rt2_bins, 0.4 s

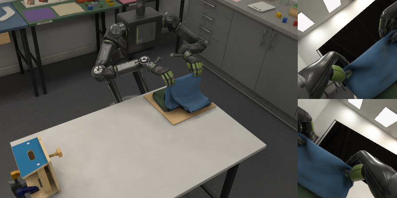R 559 -110 177, 70 18 -69, 68 13 72, 3, tips 17 41 123, 19 60 126, 4 58 126, -13 53 122, -28 54 109. L 560 78 172, 69 -17 -70, -69 14 -71, 2, tips 19 -42 122, 23 -61 127, 3 -58 126, -13 -54 122, -27 -53 109. Base. Camera 1794 -1176 1315, -64 46 -62, 56 83 5

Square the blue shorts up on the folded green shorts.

0 111 127 113 128 128 128 255 128 128 128 128 128 128 128 128 128 128 128 128 128 128 128 112 127 113 128 128 128 255 128 128 128 128 128 128 128 128 128 128 128 128 128 128 128 128 128 128
